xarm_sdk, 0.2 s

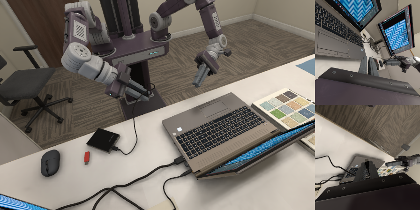R 580 -103 146, 13 67 -73, -74 56 37, 15. L 578 131 118, 57 -77 -27, -39 -55 74, 7. Camera 1038 -205 555, -67 22 -71, 38 92 -8
right.set_servo_cartesian([579.6, -102.6, 146.1, 152.9, 34.7, -143.4])
right.set_gripper_position(116)
left.set_servo_cartesian([578.2, 131.4, 118.2, 110.2, -38.2, 23.7])
left.set_gripper_position(52)

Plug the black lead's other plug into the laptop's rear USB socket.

right.set_servo_cartesian([588.1, -102.4, 146.5, 170.5, 32.5, -124.5])
right.set_gripper_position(3)
left.set_servo_cartesian([583.6, 164.5, 112.1, 117.8, -43.0, 25.3])
left.set_gripper_position(65)
